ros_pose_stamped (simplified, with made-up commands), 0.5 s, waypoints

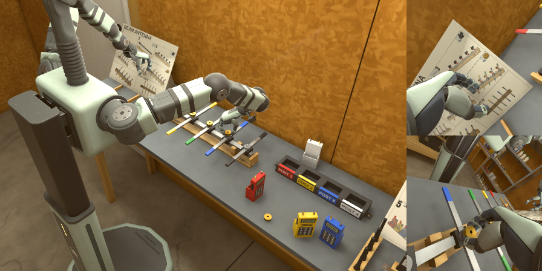R 496 -258 93, -9 -3 -100, -50 86 2, 20, tips 13 22 104, 20 54 105, 5 55 105, -9 36 48. L 515 279 166, -1 0 -100, -100 -1 1, 37, tips 13 -14 104, 20 -64 106, 5 -64 105, -9 -34 56. Base. Camera -380 -960 1031, 55 53 -65, 68 -73 -2
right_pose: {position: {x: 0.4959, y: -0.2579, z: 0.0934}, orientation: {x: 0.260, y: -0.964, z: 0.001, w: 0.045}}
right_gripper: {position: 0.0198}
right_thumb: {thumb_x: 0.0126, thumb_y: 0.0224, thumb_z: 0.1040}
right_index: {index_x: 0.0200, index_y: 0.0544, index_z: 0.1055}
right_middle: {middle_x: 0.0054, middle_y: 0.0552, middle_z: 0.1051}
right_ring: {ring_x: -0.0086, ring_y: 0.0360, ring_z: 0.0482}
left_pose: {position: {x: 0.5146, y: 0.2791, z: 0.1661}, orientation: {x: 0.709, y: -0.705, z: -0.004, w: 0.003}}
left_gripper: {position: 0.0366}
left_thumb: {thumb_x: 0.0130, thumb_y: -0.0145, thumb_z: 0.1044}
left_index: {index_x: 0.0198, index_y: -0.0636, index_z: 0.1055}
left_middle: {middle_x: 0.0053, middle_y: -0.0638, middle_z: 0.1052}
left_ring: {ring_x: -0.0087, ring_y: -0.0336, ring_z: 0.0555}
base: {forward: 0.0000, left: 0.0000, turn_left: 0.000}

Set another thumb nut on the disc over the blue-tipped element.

right_pose: {position: {x: 0.4960, y: -0.2582, z: 0.0926}, orientation: {x: 0.107, y: -0.993, z: -0.008, w: 0.041}}
right_gripper: {position: 0.0051}
right_thumb: {thumb_x: 0.0130, thumb_y: 0.0320, thumb_z: 0.1019}
right_index: {index_x: 0.0192, index_y: 0.0499, index_z: 0.1045}
right_middle: {middle_x: 0.0053, middle_y: 0.0510, middle_z: 0.1038}
right_ring: {ring_x: -0.0086, ring_y: 0.0359, ring_z: 0.0485}
left_pose: {position: {x: 0.5146, y: 0.2789, z: 0.1662}, orientation: {x: 0.709, y: -0.705, z: -0.004, w: 0.003}}
left_gripper: {position: 0.0363}
left_thumb: {thumb_x: 0.0130, thumb_y: -0.0149, thumb_z: 0.1048}
left_index: {index_x: 0.0198, index_y: -0.0643, index_z: 0.1055}
left_middle: {middle_x: 0.0053, middle_y: -0.0641, middle_z: 0.1056}
left_ring: {ring_x: -0.0087, ring_y: -0.0336, ring_z: 0.0556}
base: {forward: 0.0000, left: -0.0002, turn_left: 0.000}
